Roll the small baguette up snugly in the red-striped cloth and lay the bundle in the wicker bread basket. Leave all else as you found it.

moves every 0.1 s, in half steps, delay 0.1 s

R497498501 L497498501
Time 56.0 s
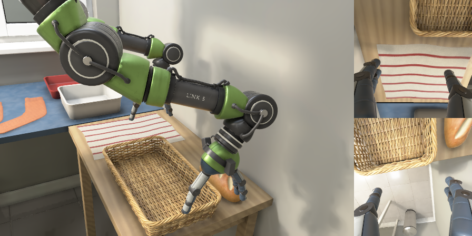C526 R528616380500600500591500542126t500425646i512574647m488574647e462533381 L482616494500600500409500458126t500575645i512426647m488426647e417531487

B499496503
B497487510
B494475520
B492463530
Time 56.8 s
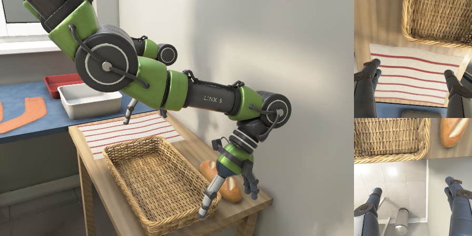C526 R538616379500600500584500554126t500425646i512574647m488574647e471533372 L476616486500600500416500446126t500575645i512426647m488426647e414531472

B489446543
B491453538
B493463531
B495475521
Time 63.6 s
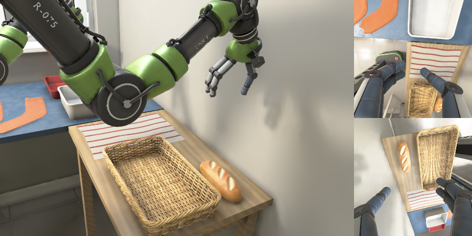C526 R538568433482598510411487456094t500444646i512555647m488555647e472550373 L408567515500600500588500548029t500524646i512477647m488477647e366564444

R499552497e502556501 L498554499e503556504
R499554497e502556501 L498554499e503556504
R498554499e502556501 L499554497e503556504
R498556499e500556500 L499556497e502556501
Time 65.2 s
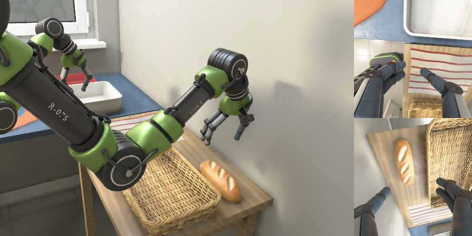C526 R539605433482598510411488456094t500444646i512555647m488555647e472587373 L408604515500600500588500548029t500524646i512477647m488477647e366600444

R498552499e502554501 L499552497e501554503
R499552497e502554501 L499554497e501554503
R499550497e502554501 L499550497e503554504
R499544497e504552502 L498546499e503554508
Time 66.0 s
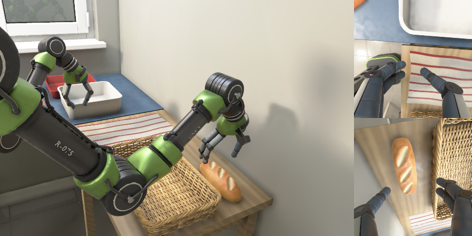C526 R538619433482598510411488456094t500444646i512555647m488555647e473603374 L408618515500600500588500548029t500524646i512477647m488477647e366617445

hold
hold
R505520498
R513538500502500501500
R518562500
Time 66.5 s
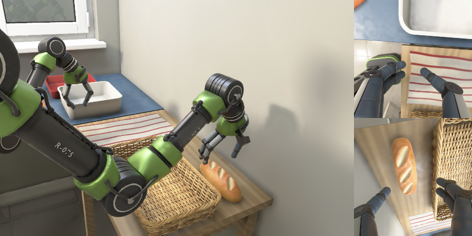C526 R539621433482598510411488456094t500444646i512555647m488555647e473604373 L408619515500600500588500548029t500524646i512477647m488477647e366618445

R518576500 L499500497
R512580499
R505574498t500503500i500496500m500496500
R501560498501500498500t500504500i500495500
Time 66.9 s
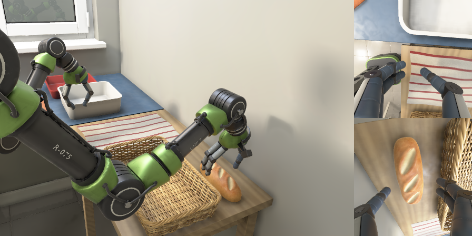C526 R541631433481598510411487456094t500444646i512555647m488555647e472605372 L408619515500600500588500548029t500524646i512477647m488477647e366618445

R499548497t500504500m500496500
R499530497t500504500i500495500m500496500
Rt500504500i500495500m500496500
Rt500504500i500495500m500495500
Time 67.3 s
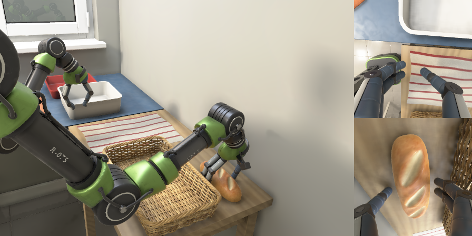C526 R542640433481598510411488456086t500448646i512550647m488551647e470607370 L408619515500600500588500548029t500524646i512477647m488477647e366618445

Rt500504500i500495500m500495500
Rt500504500i500495500m500495500
Rt500504500i500495500m500495500
Rt500505500i500495500m500495500
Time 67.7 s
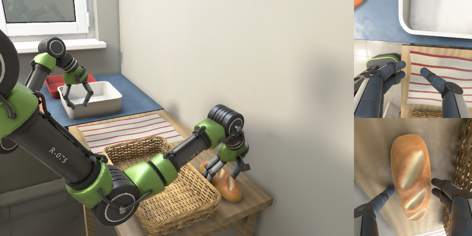C526 R542641433482598511411488456075t500453646i512544647m488545647e469607370 L408619515500600500588500548029t500524646i512477647m488477647e366618445

Rt500505500i500495500m500495500
Rt500505500i500495500m500495500
Rt500500499i500495500m500495500
Rt500502500i500498500m500498500
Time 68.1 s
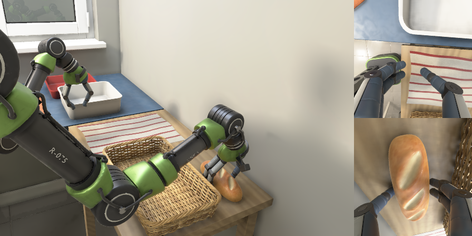C526 R542641433482598511411488456067t500457646i512540647m488542647e469607370 L408619515500600500588500548029t500524646i512477647m488477647e366618445

R498494499t500506499i500496499m500496499
R498474499t500511499i500495499m500495499
R498450499
R498422499t500510499i500492499m500493499
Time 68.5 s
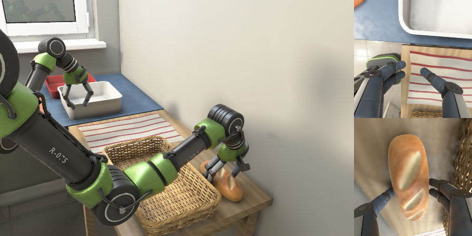C526 R542639433482598511411488456064t500458645i512539646m488540646e470607370 L408619515500600500588500548029t500524646i512477647m488477647e366618445

R499408497m500492499
R501408498i500491499
R499424497
R498448499
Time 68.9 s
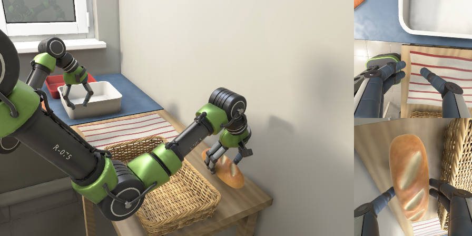C526 R542627433482598511411488456063t500459645i512539646m488540646e472605372 L408619515500600500588500548029t500524646i512477647m488477647e366618445

R498474499
hold
hold
hold
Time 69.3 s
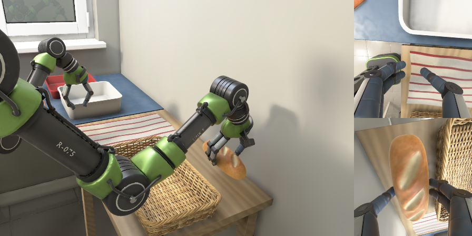C526 R542621433482598511411488456063t500459645i512538646m488540646e474603374 L408619515500600500588500548029t500524646i512477647m488477647e366618445

R482496513
R464492531498500499500
R440488557496498500500
R422484575
